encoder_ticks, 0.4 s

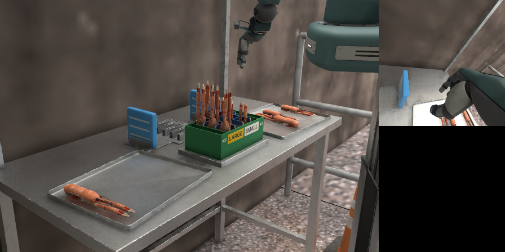R joints 63 45 113 -19 16, 344 -496 257, 19 -1 -98, 25 -97 6, 22, tips 15 21 125, 16 73 125, 6 44 74. Torso joints 916. Base. Camera 242 1052 522, 18 -93 -32, -98 -19 0
2760,2557,3328,1833,2229,22,15,21,125,16,73,125,6,44,74,916,0,0,2048

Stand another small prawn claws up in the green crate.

2867,2595,3246,1866,2304,22,15,21,125,16,73,125,6,44,74,916,0,0,2048
